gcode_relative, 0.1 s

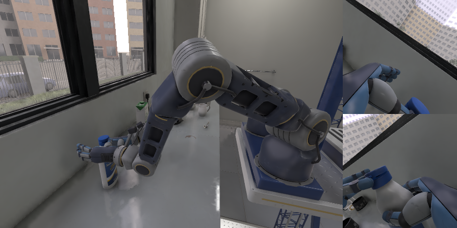R 817 180 142, 0 98 -20, 100 0 1, 39, tips 15 14 104, 18 66 105, 4 66 105, -10 66 102. L 828 222 214, 78 -63 -5, -63 -78 0, 81, tips 6 13 101, 18 -89 104, 3 -89 105, -11 -90 102. Camera 442 655 535, 23 -90 -37, -97 -25 2

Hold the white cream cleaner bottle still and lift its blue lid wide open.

T1 G91 G1 X0.3 Y0.0 Z-0.1 A0.0 B0.0 C0.0 S24.0
T2 G91 G1 X0.8 Y0.4 Z3.9
